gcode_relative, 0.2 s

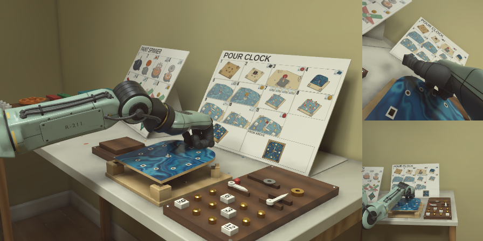R 705 161 849, 34 18 -92, 86 33 38, 0, tips 108 80 91, 27 51 76, 7 43 114, -13 45 70. Camera 397 -686 1164, 29 93 -24, 95 -30 0

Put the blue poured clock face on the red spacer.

M100 (middle) -1.6 -3.5 -3.2
